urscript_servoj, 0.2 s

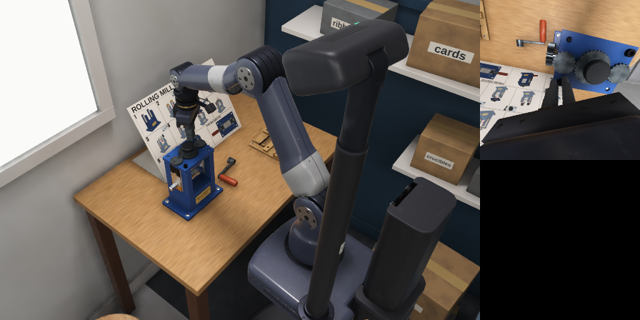R joints 2 42 69 0 69 -35, 583 -16 228, -1 0 -100, -55 84 0, 11. Torso joints 540. Base. Camera -315 681 1171, 51 -52 -68, -72 -69 0
servoj([0.0316, 0.7402, 1.2110, -0.0010, 1.1981, -0.6099])
rq_move(231)
set_torso([0.540])
set_base([0.000, 0.000, 0.0000])

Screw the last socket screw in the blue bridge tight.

servoj([0.0307, 0.7410, 1.2084, -0.0048, 1.1957, -0.1277])
rq_move(255)
set_base([0.000, 0.000, 0.0001])
